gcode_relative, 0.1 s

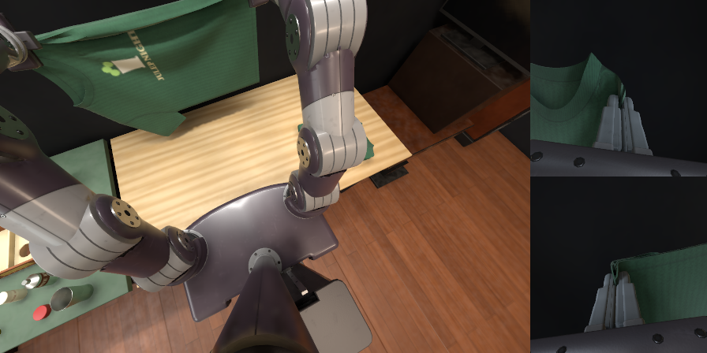R 675 -283 544, 90 -13 -42, -43 -8 -90, 5. L 675 325 542, 89 20 -42, 45 -13 89, 5. Base. Camera -6 -23 835, 32 -15 -94, -42 -91 0

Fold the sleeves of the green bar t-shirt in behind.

T1 G91 G1 X0.0 Y0.0 Z0.0 A0.0 B0.0 C0.0 S1.1
T2 G91 G1 X0.0 Y0.0 Z0.0 A0.0 B0.0 C0.0 S1.8
